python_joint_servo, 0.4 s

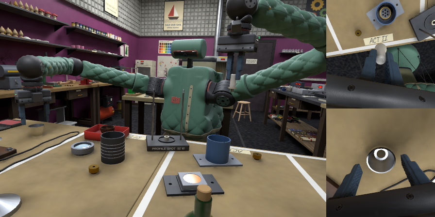R joints 111 50 -107 91 -77 88 -41, 844 -348 64, 0 0 -100, -98 18 0, 72. L joints 144 61 -118 113 120 -99 38, 616 356 272, 0 0 -100, -18 -98 0, 16. Torso joints 459. Base. Camera 1277 449 280, -87 -45 -19, -47 88 4
right.servo_j([1.934, 0.874, -1.872, 1.594, -1.351, 1.542, -0.710])
right.gripper.move(0.072)
left.servo_j([2.515, 1.062, -2.065, 1.972, 2.094, -1.730, 0.659])
left.gripper.move(0.016)
torso.move(0.459)
base.move(0.000, 0.000, 0.000)

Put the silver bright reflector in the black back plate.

right.servo_j([1.909, 0.877, -1.875, 1.603, -1.367, 1.518, -0.704])
left.gripper.move(0.000)
